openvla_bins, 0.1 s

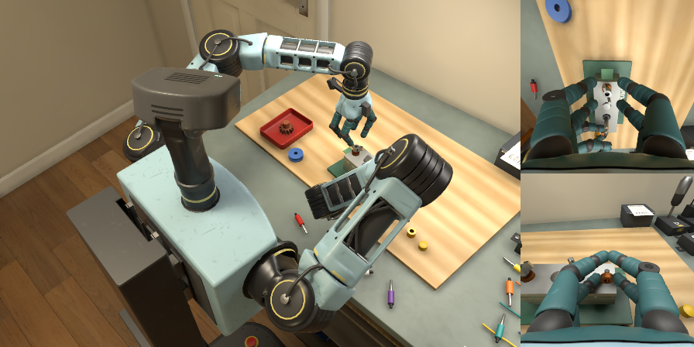R 314 9 1198, 81 -22 55, 56 58 -59, 0, tips 19 -4 131, 19 8 131, -19 15 131, -19 -17 130. L 232 -102 1267, 9 66 75, 82 -48 32, 27, tips 19 21 131, 19 -22 131, -19 -22 131, -19 22 131. Base. Camera 1033, -9 -66 -75

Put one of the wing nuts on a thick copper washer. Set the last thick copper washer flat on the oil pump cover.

128 125 125 128 127 130 0 128 128 128 128 129 128 128 128 128 128 128 129 128 128 128 128 128 128 61 128 128 128 128 128 128 128 128 128 128 128 128 128 128 128
